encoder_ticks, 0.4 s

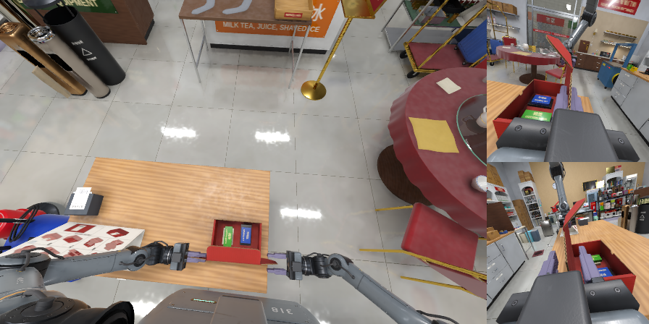R joints -15 51 -52 90 -41 50 -17, 89 -117 986, -3 100 1, 100 3 0, 43. L joints 4 61 -90 92 4 59 6, 81 158 986, 3 -100 0, -100 -3 0, 7. Torso joints 661. Base. Head 6 69. Camera 216 6 1768, 36 4 -93, 10 -100 0
1873,2624,1460,3075,1581,2620,1852,43,2088,2737,1019,3091,2094,2717,2121,7,661,0,0,2048,2113,2830

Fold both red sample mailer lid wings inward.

1868,2602,1462,3088,1592,2586,1864,43,2088,2737,1019,3092,2094,2717,2121,0,661,0,0,2048,2112,2830
